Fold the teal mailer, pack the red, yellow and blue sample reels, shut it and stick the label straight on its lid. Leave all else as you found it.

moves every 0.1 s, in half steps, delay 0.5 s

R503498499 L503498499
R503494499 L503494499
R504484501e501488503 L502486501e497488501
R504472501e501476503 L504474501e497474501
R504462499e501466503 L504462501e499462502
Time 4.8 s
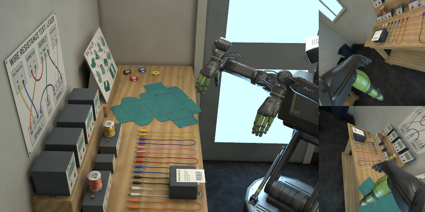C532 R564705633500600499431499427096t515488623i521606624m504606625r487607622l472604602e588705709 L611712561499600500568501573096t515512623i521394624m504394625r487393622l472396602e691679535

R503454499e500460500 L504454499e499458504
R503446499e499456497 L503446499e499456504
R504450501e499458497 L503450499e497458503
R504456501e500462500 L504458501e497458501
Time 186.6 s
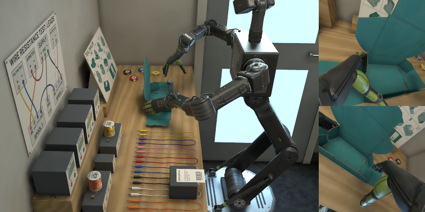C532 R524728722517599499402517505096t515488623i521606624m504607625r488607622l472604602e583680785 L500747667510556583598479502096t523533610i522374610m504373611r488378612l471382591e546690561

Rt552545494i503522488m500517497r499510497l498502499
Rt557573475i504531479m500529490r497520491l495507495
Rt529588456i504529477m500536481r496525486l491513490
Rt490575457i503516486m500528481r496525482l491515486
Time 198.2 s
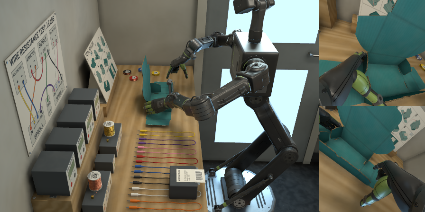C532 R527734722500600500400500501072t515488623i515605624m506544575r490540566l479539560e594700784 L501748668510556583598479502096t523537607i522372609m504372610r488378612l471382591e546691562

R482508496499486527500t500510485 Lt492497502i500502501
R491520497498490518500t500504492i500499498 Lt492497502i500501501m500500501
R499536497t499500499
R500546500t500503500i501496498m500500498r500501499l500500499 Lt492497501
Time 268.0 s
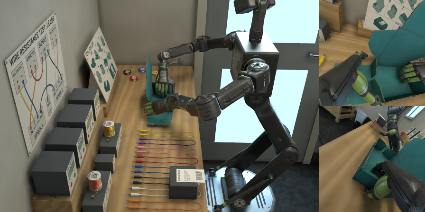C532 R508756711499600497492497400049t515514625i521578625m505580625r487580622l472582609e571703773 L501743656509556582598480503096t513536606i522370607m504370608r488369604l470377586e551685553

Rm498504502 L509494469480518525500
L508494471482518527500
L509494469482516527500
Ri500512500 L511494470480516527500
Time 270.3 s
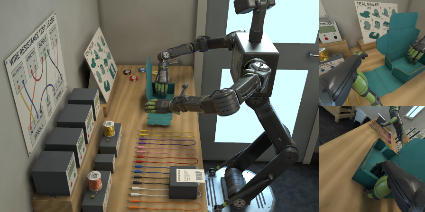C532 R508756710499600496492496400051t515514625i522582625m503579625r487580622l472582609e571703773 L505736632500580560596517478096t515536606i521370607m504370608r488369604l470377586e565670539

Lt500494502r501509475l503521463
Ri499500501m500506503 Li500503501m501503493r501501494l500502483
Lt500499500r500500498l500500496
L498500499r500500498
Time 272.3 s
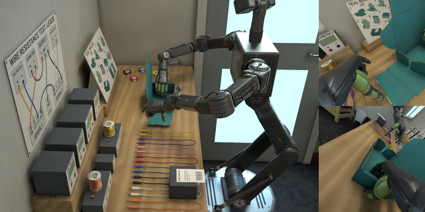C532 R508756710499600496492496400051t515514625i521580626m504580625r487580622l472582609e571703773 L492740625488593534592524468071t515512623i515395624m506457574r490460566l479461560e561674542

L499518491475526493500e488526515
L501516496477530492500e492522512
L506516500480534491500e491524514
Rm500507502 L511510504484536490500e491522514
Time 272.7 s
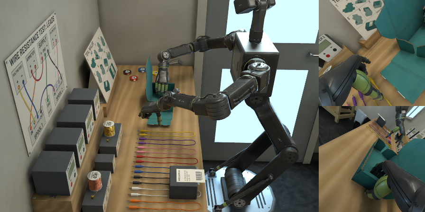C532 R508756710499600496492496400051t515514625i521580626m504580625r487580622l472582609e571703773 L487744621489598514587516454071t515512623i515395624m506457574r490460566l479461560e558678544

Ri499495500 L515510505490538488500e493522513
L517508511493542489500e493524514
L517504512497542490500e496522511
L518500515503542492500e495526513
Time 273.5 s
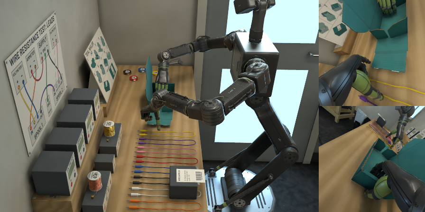C532 R508756710499600496492496400051t515514625i521580625m504580625r487580622l472582609e571703773 L491750620501600490557492419071t515512623i515395624m506457574r490460566l479461560e554688550

Rt500499500m499507502 L512492515515532501500
Ri499495500 L510490514515528501500
L510490514515524501500
Ri499494500 L506492513512520502500
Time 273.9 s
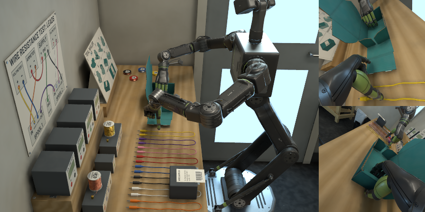C532 R508756710499600496492496400050t515515624i521580625m504580625r487580622l472582609e571703773 L496749624502600494525494403071t515512623i515395624m506457574r490460566l479461560e553693553

L504494508510514501500
L504494506508510501500
L502496505504508501500
L499498504502504501500
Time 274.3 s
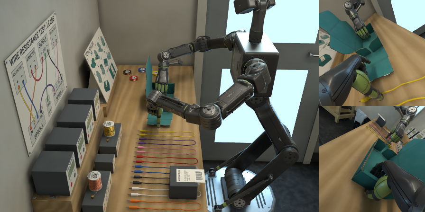C532 R508756710499600496492496400050t515514624i521580625m504579625r487580622l472582609e571703773 L499747627502600505503505400071t515512623i515395624m506457574r490460566l479461560e553697554

hold
hold
L500500500
Rm499508503
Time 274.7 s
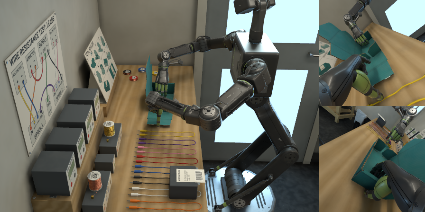C532 R508756710499600496492496400050t515514624i521580625m504579625r487580622l472582609e571703773 L500746629501599512492512401071t515512623i515395624m506457574r490460566l479461560e553698555

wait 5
Ri499494499
hold
hold
R504528508i500495500m499509503
Ri500496500
R504530508
hold
Rm499510503
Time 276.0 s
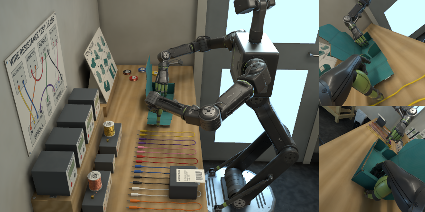C532 R508756709499600496492496400049t515514624i520578625m504579625r487580622l472582609e571703773 L500746629501599512491512401071t515512623i515395624m506457574r490460566l479461560e553699555

Ri501497501
hold
R504530508
hold
Ri500497500
Rm498510502
Ri500498500
hold
Ri501498500
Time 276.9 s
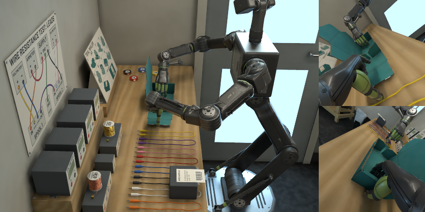C532 R508756710499600496491496400050t515514624i521578626m505579625r487580622l472582609e571703773 L500746629501599512491512401071t515512623i515395624m506457574r490460566l479461560e553699555

Rm498509502
hold
Rm497509502 Lt500498501i500502501
L499502502t500485501i499517499
L499506502t500483499
Rm498507503 L500510500i500513495
L500510500t500492493i501512484
L500510500498500499500t501490486i501510485
L500510500t501490485i500503492
Ri500499501m499506503 L499510502t500496491i500501497
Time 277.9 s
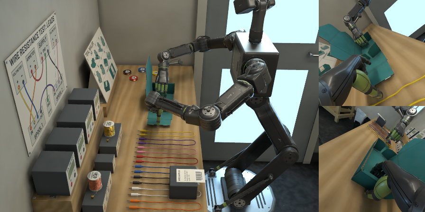C532 R508756710499600496491496400051t515514624i521579625m504581625r487580622l472582609e571703773 L500746630501599512491512401056t515503625i515407625m506457574r490460566l479461560e553699556

L499510502t499499499i500501499r500500499
L500508500t500496501i501506497m500500498r500500498l500499498
L498508499t500497498i500502499m500499500r500500499l500499500
L498510499t501499498i500499500m500500501r500500501l500500501
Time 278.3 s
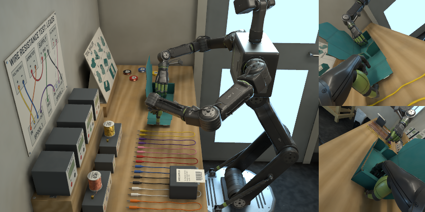C532 R508756710499600496492496400050t515514624i521578625m503581625r487580622l472582609e571703773 L500748629501599512491512401033t516487613i516422609m506457574r490460566l479461560e553700556

Ri501500500m500506502 L500510500m500500501r500500501
Rm500505502 L500508500497498501500
L499508502t500501500
Ri500501500 L499510502
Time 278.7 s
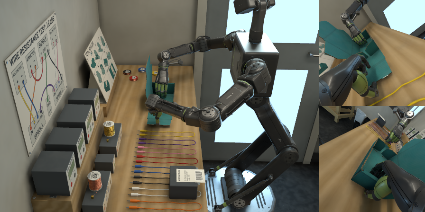C532 R508755710498600496492496400050t515514624i521578626m503581626r487580622l472582609e571703773 L500750630501599512491512401027t516483609i516425607m506457573r490460565l479461558e553701556

L500510500
Ri499501500m499504502 L500508500
L499508502
L499512502
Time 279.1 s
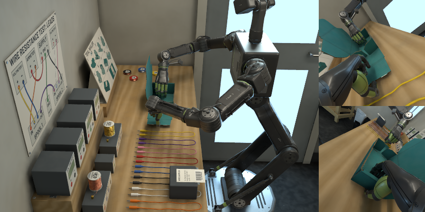C532 R508756710498600496491496400051t515514624i522579625m504581625r487580622l472582609e571703773 L500753629501599510492510401028t516483607i516423607m506456574r490460566l478461560e554701557

Rm500503503 L499516502
Ri499501501 L499518502
L499518502
L501514504
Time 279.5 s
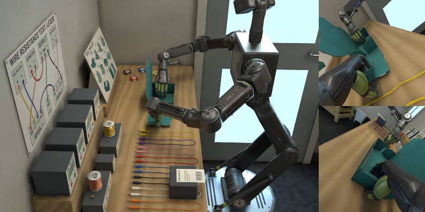C532 R508756710498600496491496400051t515514624i521579625m504581625r487580622l472582609e571703773 L500755629501599511492511401029t516483607i516423607m506456574r490460566l478461560e554702557

Rm500503502 L500506511
Ri499502500 L500500511
Rm500502502 L500500506
hold
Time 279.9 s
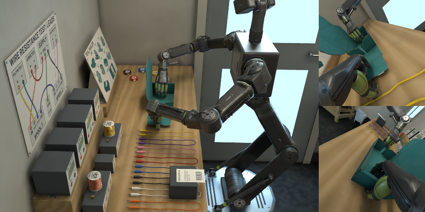C532 R508756710498600496492496400050t515514624i521578625m504580625r487580622l472582609e571703773 L500758630501599511492511401029t516483607i516423607m506456574r490460566l478461560e554704558

hold
Ri499503501 L499500502
L500500506
L500500511t499500499
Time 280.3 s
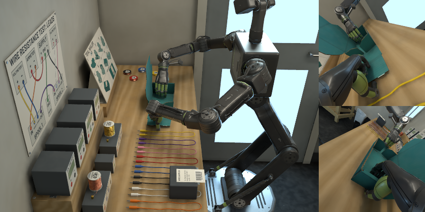C532 R508756710498600496492496400050t515514624i521578625m504581625r487580622l472582609e571703773 L500760631501599510492510401029t516484607i516423607m506456574r490460566l478461560e554705559

Rm501501502 L502500513
L498500499
Ri499504500 L498500493
hold
Rm501500502 Lt501500500
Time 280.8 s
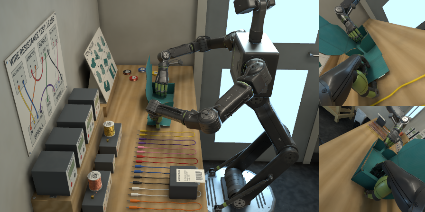C532 R508756710498600496492496400050t515514624i521578625m504580625r487580622l472582609e571703773 L500760632501599510492510401029t516484607i516423607m506456574r490460566l478461560e553705559

hold
hold
Rm500500502 L499498502509500499500
L501496504516502497500
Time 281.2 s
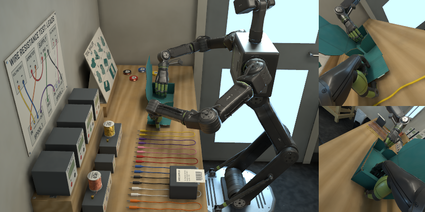C532 R508756710498600496492496400051t515514624i521579625m504581625r487580622l472582609e571703773 L500759632501599511492511401029t515483607i516422607m506456574r490460566l478461560e553705559

Rm500499502 L501496503511502498500
L499498502504500499500
hold
Lt499501500
Ri500504501m500499502
hold
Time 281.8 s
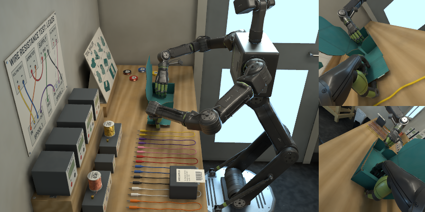C532 R508756710498600496492496400051t515514624i521579625m504580625r487580622l472582609e571703773 L500759632501599515492515401029t516483607i516423607m506456574r490460566l478461560e554706559

L501500503
hold
Rm500498502
L499500502
Lt501500500
Rm500498501
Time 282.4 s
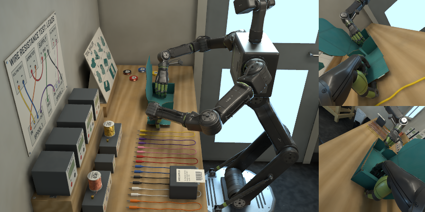C532 R508756710498600496491496400051t515514624i521579625m504580625r487580622l472582609e571703773 L500759633502598518491519402029t516484607i516423607m506456574r490460566l478461560e554707559

L501500504
L501500509
L500500511
Ri500505500 L500500511
L500500511
L502500511
L501500509
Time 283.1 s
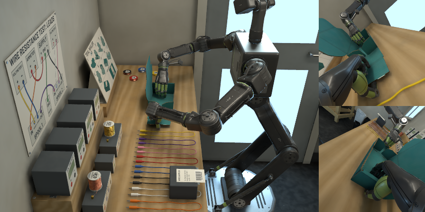C532 R508756709498600496492496400050t515514624i521579626m504580625r487580622l472582609e571703773 L500759633502598518491518402029t516484607i516423607m506456574r490460566l478461560e554707559

Ri501505501 Lt500499500
L499500502
Rm499497502
Rm499497501
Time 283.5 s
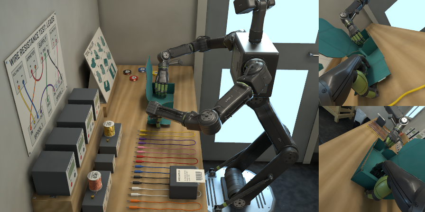C532 R508756709498600496492496400050t515514624i521579625m504580625r487580622l472582609e571703773 L500759636502598518491518402029t516484607i516423607m506456574r490460566l478461560e554707560

L499494502
L501484503
L501476504
L500470506t500501500
L499466508
Ri501506500 L500462511
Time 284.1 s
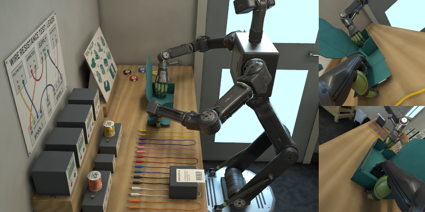C532 R508756710498600496491496400050t515514624i521579625m504580625r487580622l472582609e571703773 L501759636502598518491518402028t516483607i516423607m506456574r490460566l478461560e554707561

Rm499496501 L501460515503500499500
L501460520
Ri501506501 L501462526504500499500e490484503
L503466529504500499500t499499499
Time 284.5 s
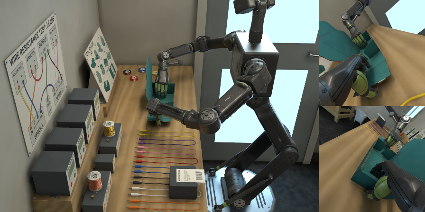C532 R508756710498600496492496400050t515514624i521579625m504580625r487580622l472582609e571703773 L501754637502598518491519402029t516483607i516423607m506456574r490460566l478461560e553706560

L504470531506500500500
L503470533511500500500
L502474535513500498500
L504480537516500497500
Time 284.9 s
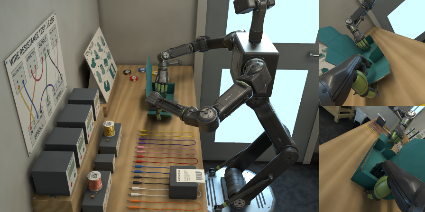C532 R508756709498600496492496400050t515514624i521579625m504580625r487580622l472582609e571703773 L501746640502598520491520402030t516484607i516423607m506456574r490460566l478461560e552703560

L504480537520500499500
Ri501507501 L502480537522500499500
L503480539522500497500
L504480542520500497500
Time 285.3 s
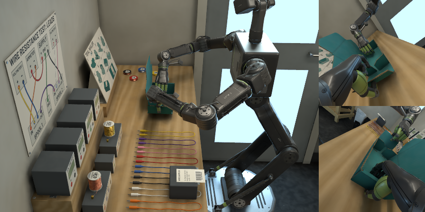C532 R508756709498600496492496400050t515514624i521579625m504580625r487580622l472582609e571703773 L502739647502597525492525404029t516484607i516423607m506456574r490460566l478461560e550702562

Rm499496501 L504488548516500497500r500501500
L504496554511500500500t501499499e491510526
L505504546
Ri502508500
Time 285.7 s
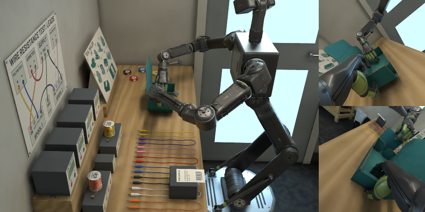C532 R508756709498600496492496400050t515514624i521579625m504580625r487580622l472582609e571703773 L502734655503592538492538408029t515483607i516423607m506456574r490460566l478461560e550705564

Lr500502501
L500508506503500497500
Lt500498499
Rm499496501 L502508507
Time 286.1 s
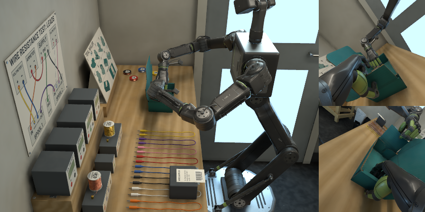C532 R508755709498600496491496400050t515514624i521579626m504580626r487580622l472582609e571703773 L503730665504587549492549413029t516484607i516423607m506456574r490459565l478461560e548707569

Rt500501501 L500504500r500502500
Ri501506501 L499496491
L498490476499500497500t501497499r501502501
Ri501505501 L496486463496500499500
